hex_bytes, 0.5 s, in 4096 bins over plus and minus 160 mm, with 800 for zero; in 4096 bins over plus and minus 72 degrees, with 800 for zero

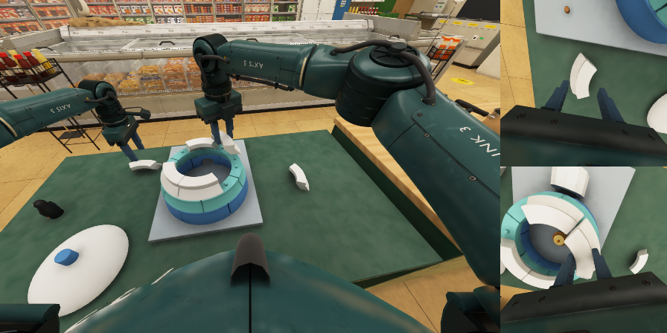R -78 292 407, 0 100 1, 77 0 64, 32. L -404 390 452, 0 100 0, 10 0 -100, 54. Base. Head 0 46. Camera 481, 0 72 70, 100 0 0

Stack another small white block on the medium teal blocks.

8127E496D800800800FFF7D78009B07F67FF7E9825800800800800800
